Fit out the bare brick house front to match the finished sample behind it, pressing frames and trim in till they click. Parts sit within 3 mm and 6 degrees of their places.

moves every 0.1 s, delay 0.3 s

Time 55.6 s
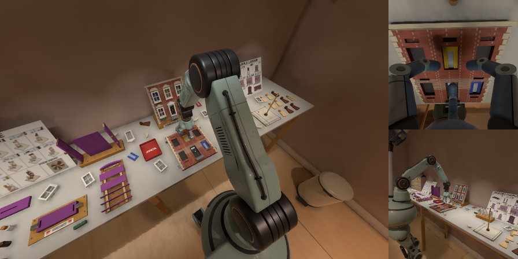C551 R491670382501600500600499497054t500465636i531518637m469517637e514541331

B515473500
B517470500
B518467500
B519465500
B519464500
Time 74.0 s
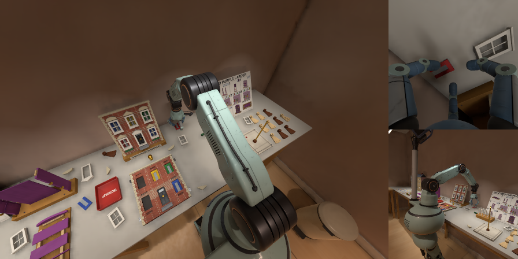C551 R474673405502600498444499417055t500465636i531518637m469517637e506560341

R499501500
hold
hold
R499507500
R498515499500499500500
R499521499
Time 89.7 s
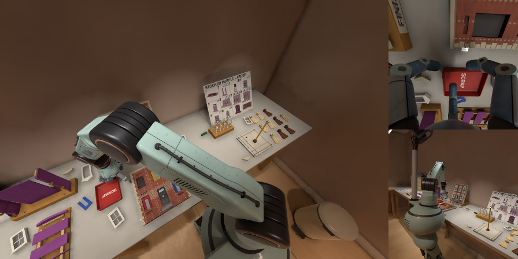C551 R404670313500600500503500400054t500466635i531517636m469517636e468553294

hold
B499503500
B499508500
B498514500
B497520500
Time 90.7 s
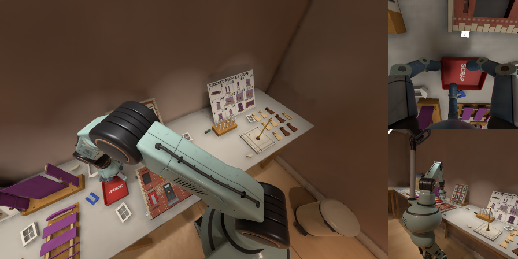C551 R404670313500600500503500400054t500466635i531517636m469517636e470553295

B495536500
B495535500
B495533500
B495531500
B495527500
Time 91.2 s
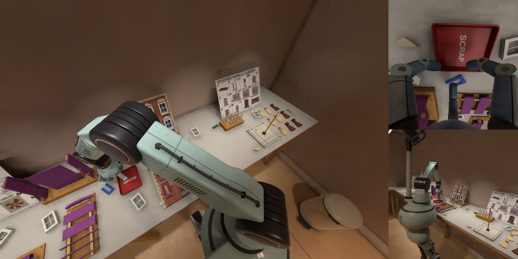C551 R404670314500600500503500400054t500466635i531517636m469517636e470553295

B496524500
B497519500
B498514500
B499508500
hold
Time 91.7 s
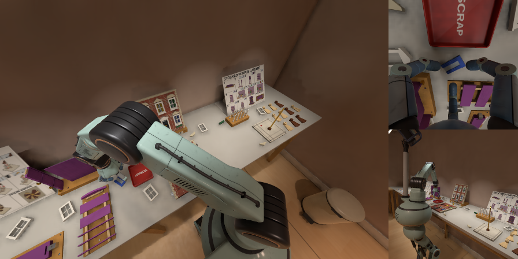C551 R404670314500600500503500400054t500466635i531517636m469517636e470553295

hold
hold
hold
hold
R500506499
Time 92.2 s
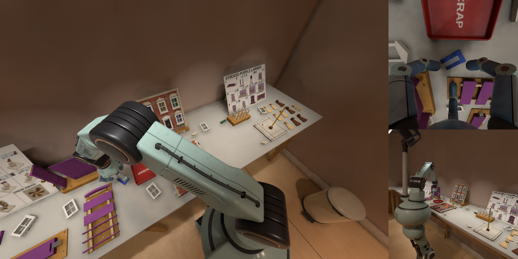C551 R404670313500600500503500400054t500466635i531517636m469517636e468553294

R501513499
R501522498500499500500
R501528498
R501527498500499500500
R501520499
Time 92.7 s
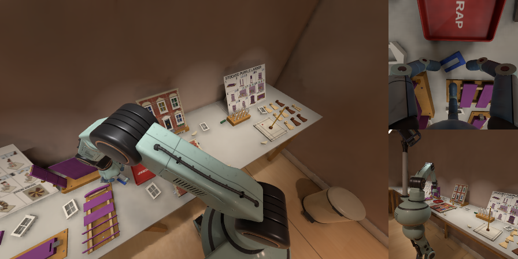C551 R404674313500600500504500400054t500466635i531517636m469517636e468554294

R500514500
R500509500
Ri500501501
R501505500
Rm500501501
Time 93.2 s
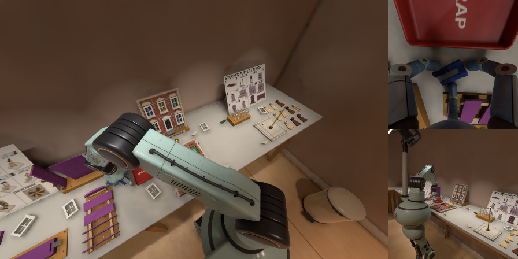C551 R404685312500600500505500400054t500466635i531517636m470517636e464562295

Ri500501502
Rt500502500i495498498m505498497
Rt500505498
hold
Ri497498499m503498499
Ri495497500m505497500
Rt500496502i498499500m500499500
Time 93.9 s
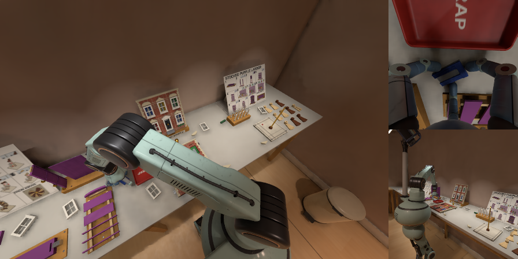C551 R404686313500600500505500400048t500468634i527516634m473516634e464562295

Rt500499501i498499499m502498499
Rt500501500i496498498m504498498
hold
Rt500504498i495497498m506496498
hold
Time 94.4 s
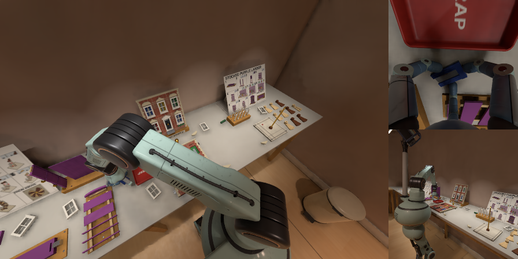C551 R404686312500600500505500400043t500469633i525514633m475514633e464562295

hold
R500493500
R501485500500502500500
R507475503500512500500
R515472506500524499500
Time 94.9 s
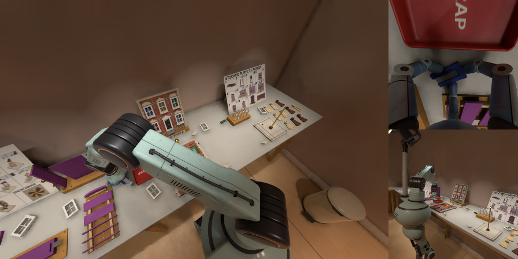C551 R404686312500600500505500400040t500470632i524513632m476514632e464562295

R520479509500534499500
R522491510500539500500
R524498511499541500500
R524500511499541499500
R524500511500541499500
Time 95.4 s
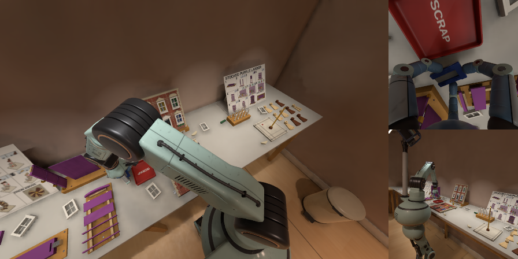C551 R411675315500600500465500406040t500470632i524513632m476514633e470552296

R523500510500541499500i496497499m504495498
R523500510500541499500
R524500511500542500500
R525500511500542500500
R524500511500541499500
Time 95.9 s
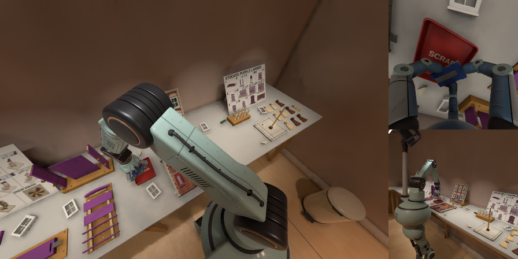C551 R424674321500600500409500460040t500470632i523513632m476513633e476546300

R523500510500540499500
R523500511501541500500
R524500511501541499500
R524500510500541499500
R524500510500542500500
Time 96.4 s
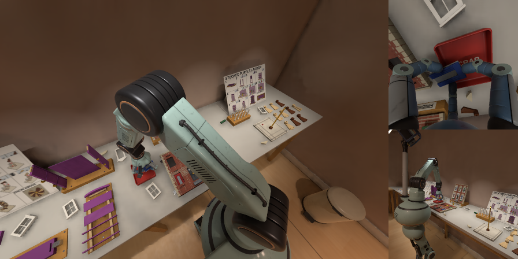C551 R438674327501600500407501537040t500470633i523512632m475513633e482541304

R524500511501542500500
R524500511501541500500i498498499
R524500511500542500500
R524500510500542500500
R524501510501541499500
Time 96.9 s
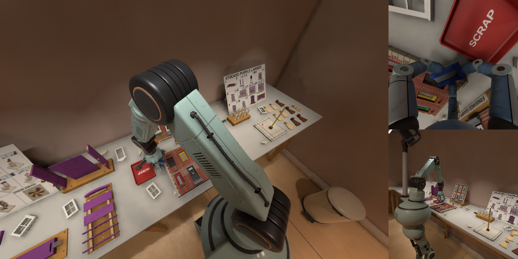C551 R451674333501600500461500592040t500470633i523512632m475513633e488538308

R523503510501539499500
R520505510501535500500
R513510506501523500500
R505514502
R501510500500501500500
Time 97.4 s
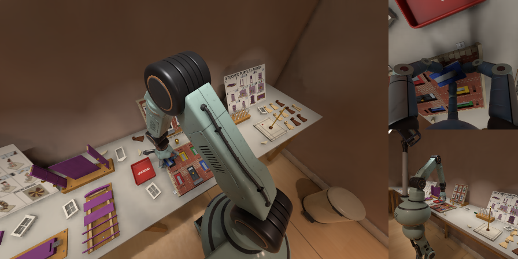C551 R464675339502600500537499593040t500470633i524512632m475513633e494536312

R499503500500500500500
hold
hold
R500500500501500501500
R501500500503500501500
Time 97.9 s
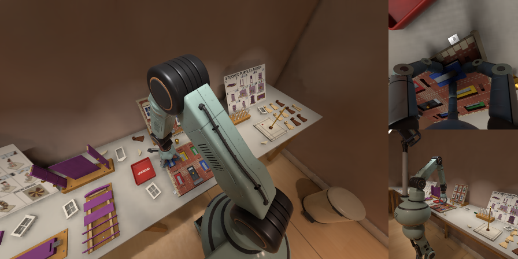C551 R466680340502600500550499587040t500470633i524512632m475513633e494539315

R502499500506500502500
R501499500508499503500
R500500500507499502500
R500502500504500502500
R501503500502500501500
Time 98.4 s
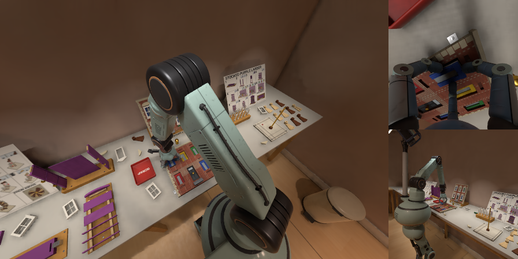C551 R466679340499600507549494587040t500470633i524512632m475513633e494537314

R501503500
R500502499
R500501499
hold
hold
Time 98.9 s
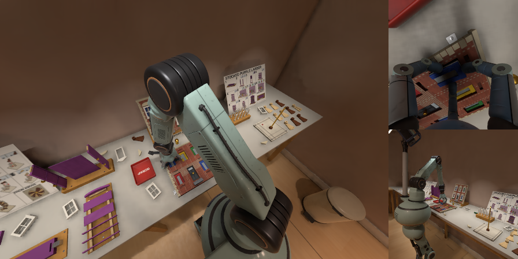C551 R467681340497599513549490587040t500470633i524512632m475513633e493537313

Rt500503499i498498499m504497498
Rt500501500i499499500m501499500
Rt500499501i501501500m499501500
Rt500497504i503502500m497502500
Rt500497504
hold
Rt500496503m499500500
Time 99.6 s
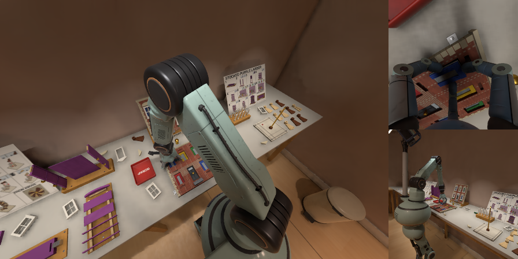C551 R467681340497599513549490587042t500469633i524512633m475513633e493537313

Rt500495503
Rt500494502
R500502500
Rt500495500
Rt500496499
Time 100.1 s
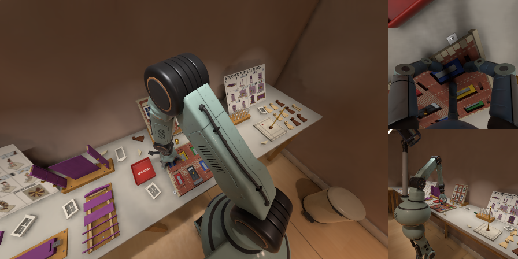C551 R467680340497599513549491587046t500469635i527514633m472515633e493537313

Rt500495499
hold
Rt500496501
Rt500497501
hold
hold
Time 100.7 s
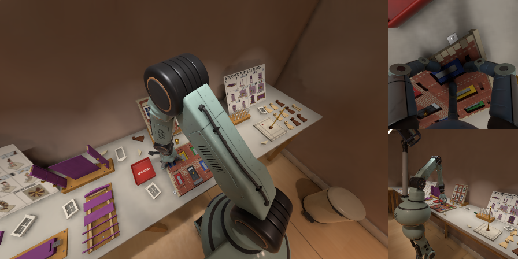C551 R467681340497599513549490587048t500465633i527514633m472515633e493537313

hold
hold
Rt500499501
hold
hold
hold
hold
Rt500499501
Rt500500501
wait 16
Rt500500501
hold
hold
hold
hold
hold
hold
hold
hold
R500499501
R500497501
R500495500t500502500i501501500m499501501
R500488500i503502502m498502502
R500481500t500502501
R500480500i502502502
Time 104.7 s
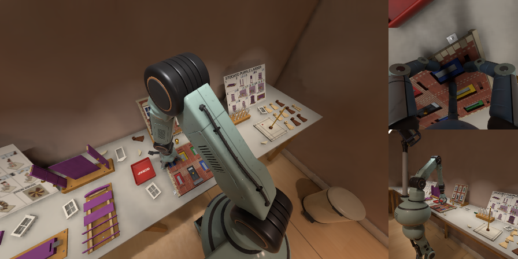C551 R467680340497599513549490587049t500465634i527514633m472515633e494537313

R500484500t500500501
R500491500i500501500
hold
hold
hold
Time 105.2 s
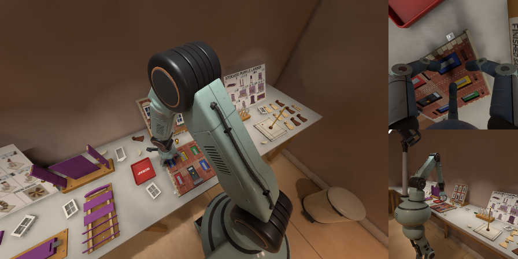C551 R467671340497599513549490587051t500467635i529516635m471516635e498531309

Rt500494505i505503505m495504505
Rt500480512i518511512m482511512
Rt500467512i530517512m471517512
Rt500464507i534520506m466520506
Rt500475501i522513501m477513501
Rt500483499i514508499m486508499
hold
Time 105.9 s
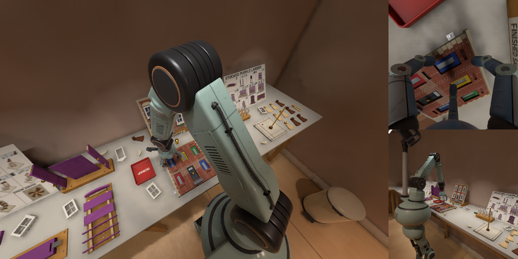C551 R467671340497599513549490587089t500448646i546526646m454526646e498530308

Rm498501499
hold
R499499500t500506500i495497500m505497500
R498493501t500512500i489494500m510494500
R493488502500502500500m510494500
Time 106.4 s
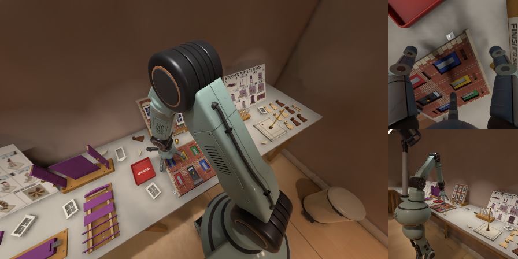C551 R467671340497599513549490587142t500418647i571541647m429541647e498530308

R476491508498509501500t500509499i491495499m509495499
R458497513496515501500t500506499i491495499m509495499
R447501517495519501500t500506500i491494500m510494500
R442502518495521501500t500506500i490494500m511494500
R442502518496520501500t500507500i489494500m511494500
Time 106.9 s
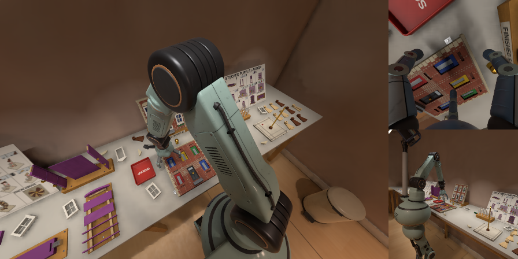C551 R461667342497599512554492583122t500430647i560535647m441534647e498530308

R443502518496520501500t500508500i490494500m510494500
R446502517496520501500t500508500i490494500m510494500
R451503516497518501500t500508500i490494500m510494500
R466505511498512501500t500508500i490494500m510494500
R483507506499506500500t500509500i491495500m504498500
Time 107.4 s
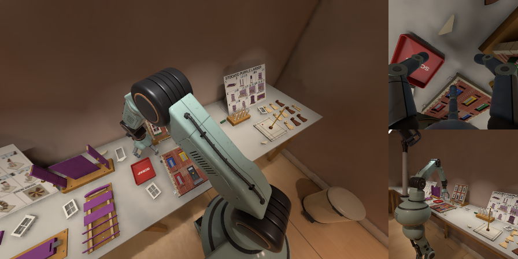C551 R431668351500600503582498558091t500441647i545526647m456525646e484546312

R494505503t500511500i496498500m504498500
Rt500512500i497498500m503498500
Rt500505500m501499500
Rt500508498i487493496m513493496
Rt500504500i499500500m501499500
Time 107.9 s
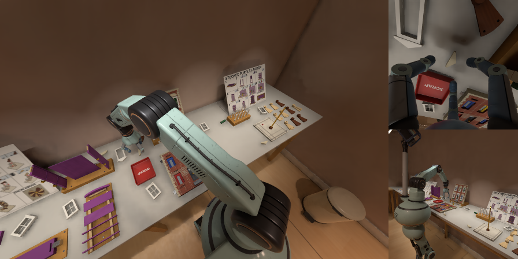C551 R416671356501600499591500541064t500455647i532518647m467519647e476561315

R500501500t500505499i495498499m505497499
R500507499t500503501i499499502m501499502
R500514499500500501500t500504500
R499519500t500504501i497498501m503499501
R500521500t500504500i496498500m504498500
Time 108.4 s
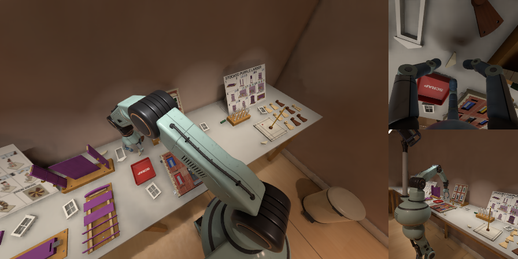C551 R416671356500600500591500541048t500465646i526516646m473515646e476560316

R500516500t500504500i495497500m505498500
R500510500t500505500i495497500m504497500
R500504500t500505500i495497500m504497500
Rt500505500i495497500m504497500
Rt500505500i495497500m505498500
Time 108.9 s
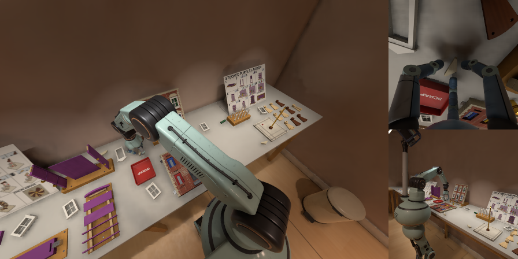C551 R416680355500600499591501541037t500471647i521512647m478513647e474566317

Rt500505500i495497500m505498500
Rt500505500i495497500m505497500
Rt500505500i495497500m505497500
Rt500503500i497498500m502498500
Rt500503498i495497497m504497497
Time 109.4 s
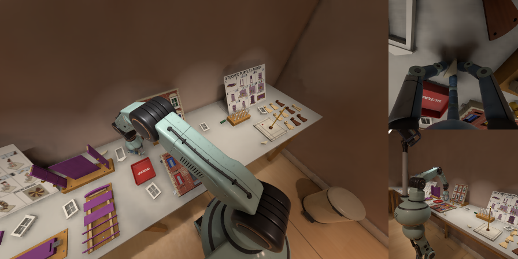C551 R416681356499600500591501541021t500479647i514508647m484509647e474566317

Rt500505497i492495495m508495495
hold
Ri494496496m506496497
hold
R500499500
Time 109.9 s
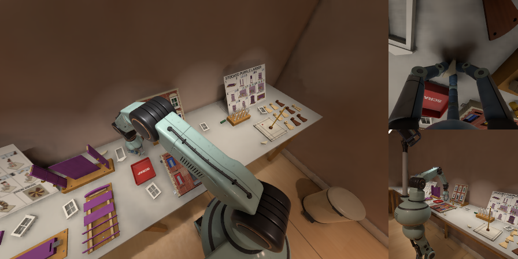C551 R416681356499600500591501541016t500481646i511507647m487508647e474566317

R500493500
R502485499500499500500
R512476493500490500500
R524473487499480500500
R536481481498471499500
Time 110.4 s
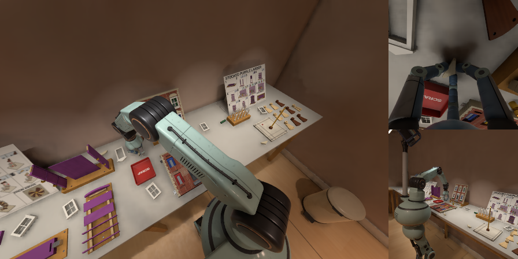C551 R416680355499600500591501541015t500481646i511507646m487508646e474566317

R545492477498463499500
R549498475498460500500
R549500474497460500500
R549500474497460500500
R549500475497459500500
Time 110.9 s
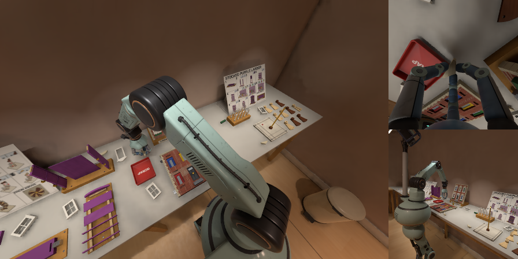C551 R431670347500600498566502575015t500481646i511507646m487508646e483547313

R550501475497459501500
R548501475496461501500
R544503477497464501500
R539507480497468501500
R524511487498480501500
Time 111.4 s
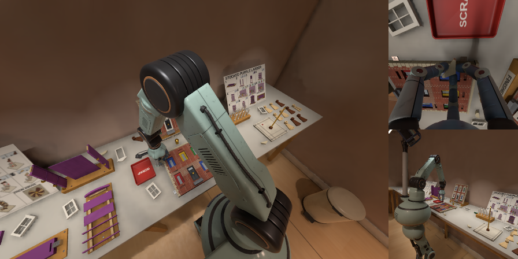C551 R458670333501600494495506600015t500481646i511507646m487508646e495534309

R508513496499493500500i495495497
R501509500
R499504500
hold
R500500500
